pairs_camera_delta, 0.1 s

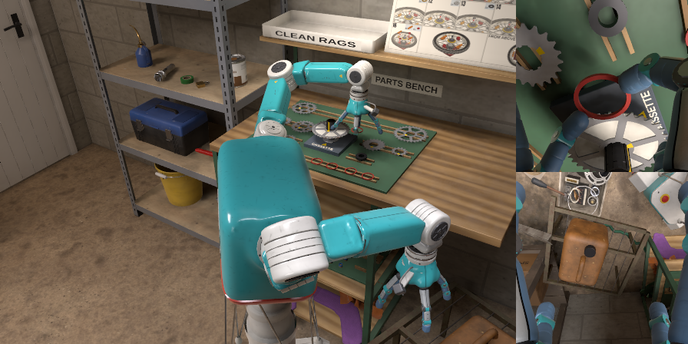R 331 271 1040, 7 83 55, -9 -54 83, 126, tips 0 -73 123, 72 0 123, 0 72 123, -72 0 123. L 349 -146 1718, 7 83 55, -28 55 -79, 35, tips 0 25 111, 80 0 119, 0 -24 111, -85 0 117. Base. Camera 1824, -7 -83 -55

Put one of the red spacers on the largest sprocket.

R: rotation rx=+0.0 ry=+0.0 rz=-0.1 index index_x=+0 index_y=+0 index_z=+0 ring ring_x=+0 ring_y=+0 ring_z=+0 | L: position x=-32 y=-25 z=+30 rotation rx=+0.1 ry=-0.2 rz=+0.2 grip=-15 thumb thumb_x=+0 thumb_y=-4 thumb_z=-2 index index_x=-1 index_y=+0 index_z=+0 middle middle_x=+0 middle_y=+6 middle_z=-3 ring ring_x=-2 ring_y=+0 ring_z=-1 | base forward=+0 left=+0 turn_left=+0.0
